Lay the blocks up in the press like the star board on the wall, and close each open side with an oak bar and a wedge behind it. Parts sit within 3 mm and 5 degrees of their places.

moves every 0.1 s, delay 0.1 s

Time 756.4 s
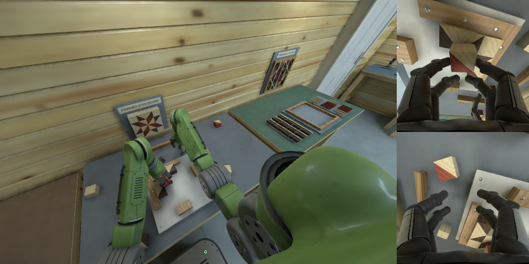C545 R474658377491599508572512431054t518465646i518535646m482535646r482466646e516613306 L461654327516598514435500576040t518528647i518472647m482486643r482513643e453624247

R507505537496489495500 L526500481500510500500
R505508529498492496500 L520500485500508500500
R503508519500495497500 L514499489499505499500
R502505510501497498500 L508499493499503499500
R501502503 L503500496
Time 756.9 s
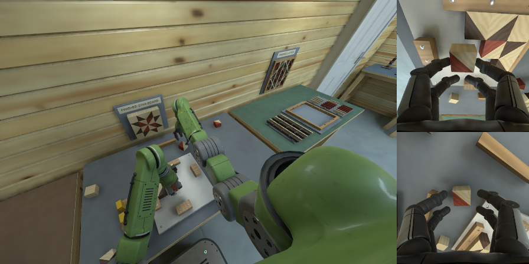C545 R478661395499600499583500444054t518465646i518535646m482535646r482466646e511601325 L474654318518598511448500586040t518528647i518472647m482486643r482513643e456625241

R500500500 L501499498500501500500
L500499498
hold
hold
hold
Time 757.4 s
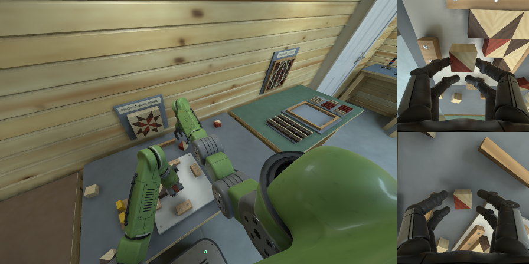C545 R478662397500600500584500445054t518465646i518535646m482535646r482466646e510601326 L475654317518598510450500587040t518528647i518472647m482486643r482513643e456624240

hold
R499499498 L499499500
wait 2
R500499499
hold
L500501498
L500509498500499500500
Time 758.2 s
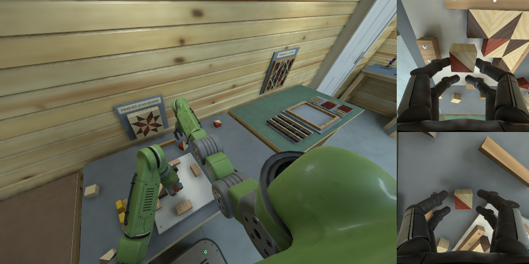C545 R478662397500600500584500445054t518465646i518535646m482535646r482466646e510601326 L475654318518598510450500586040t518528647i518472647m482486643r482513643e456624241

L499518499
L498521498500499500500
L497520497t500492498i500511497
L497517497t500497499i500504499
L496513497t500501500i500499500m500499500r500501500
